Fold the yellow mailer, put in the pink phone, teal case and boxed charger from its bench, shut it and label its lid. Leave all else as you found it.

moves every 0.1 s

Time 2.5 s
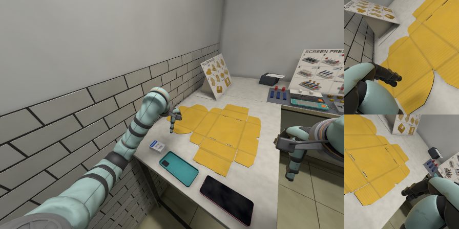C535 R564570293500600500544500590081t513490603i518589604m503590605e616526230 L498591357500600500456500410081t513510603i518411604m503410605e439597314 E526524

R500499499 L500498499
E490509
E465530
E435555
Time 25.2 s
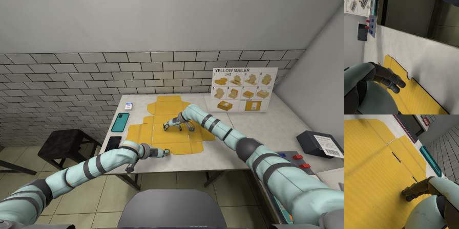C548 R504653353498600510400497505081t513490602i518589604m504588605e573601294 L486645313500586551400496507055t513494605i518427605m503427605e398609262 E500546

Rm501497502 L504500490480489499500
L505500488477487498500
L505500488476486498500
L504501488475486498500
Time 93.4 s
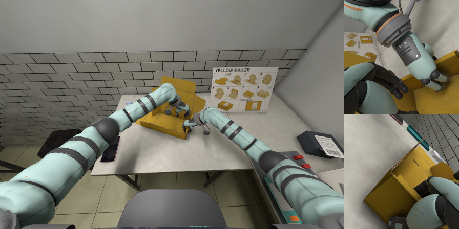C548 R526649346500600500406500533003t513530604i518546605m505546605e591605282 L517628359489599513401491487030t513482604i518440605m504439605e445586304 E500546

R506498492500493500500 L505498491
R506498492500493500500 L506498491499499499500
R506499492500493500500 L506499491499500498500
R505499492499493500500 L506499492
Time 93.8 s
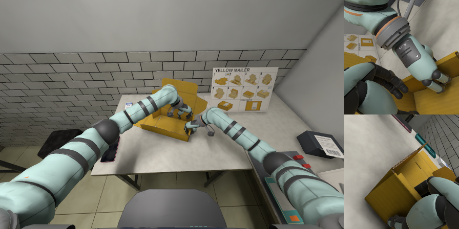C548 R529649343500600500403499523003t514530604i518546605m504545605e594604281 L520628356491599511401493487030t513482604i518440605m504439605e444587304 E500546

R505498492499494500500 L506498493499501499500
R505499492500494499500 L506498493499501498500
R504499492500493499500 L506498492499501498500
R503498492500493500500 L506498493499502498500
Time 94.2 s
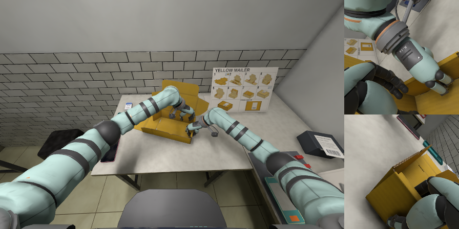C548 R531649340500600500401500513003t515530604i518546605m504545605e596604280 L523628353493599509401495488030t513482604i518440605m504439605e445588303 E500546

R503498493500493500500 L505498493499503498500
R504499493500493500500 L505498493499503498500
R504499493500494500500 L506498493499503498500
R503498493500494500500 L506499494499504498500
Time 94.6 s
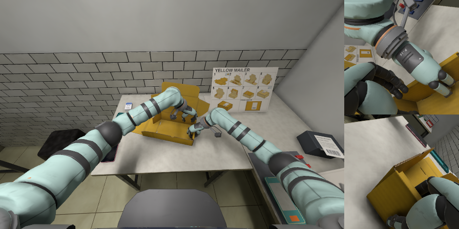C548 R533649337500600500400500504003t515530604i518546605m504544605e597603279 L526628350497600508400497493030t513482604i518440605m504439605e447588303 E500546

R503498493500493500500 L505499494499504498500
R503499493500493500500t501533481 L505498493499504497500
R501499495500495500500 L503498495
R500498497
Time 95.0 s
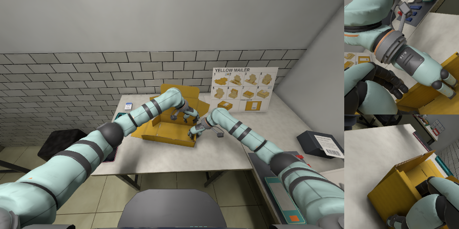C548 R534649335499600500400499496003t516530604i518546605m504544605e598603279 L528628348500600507400500498030t513482604i518440605m504439605e448589302 E500546

hold
L499498499
hold
hold
